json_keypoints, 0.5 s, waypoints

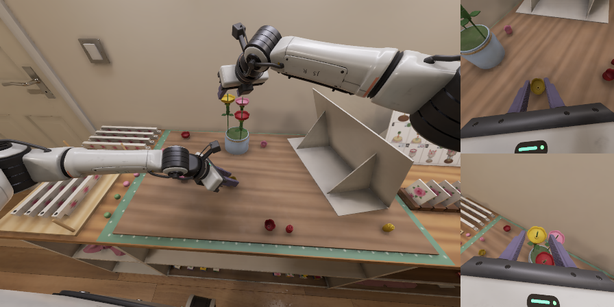R 699 96 289, 67 36 -64, 47 -88 0, 63. L 499 61 48, 44 -47 -77, -73 -68 0, 38. Base. Camera 152 12 520, 71 11 -69, 15 -99 0
{"right": {"points": [617.8, 52.1, 366.6, 678.9, 132.3, 289.4, 718.3, 59.2, 289.4]}, "left": {"points": [447.0, 116.8, 140.4, 478.4, 40.9, 48.3, 520.4, 80.3, 48.2]}, "base": [0.0, 0.0, 0.000]}

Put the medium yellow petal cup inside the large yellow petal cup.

{"right": {"points": [545.4, -22.8, 359.2, 595.2, 61.9, 278.7, 642.4, -6.4, 278.9]}, "left": {"points": [469.0, 122.4, 223.9, 508.4, 51.2, 132.0, 543.0, 88.9, 131.9]}, "base": [-0.1, 0.0, 0.000]}
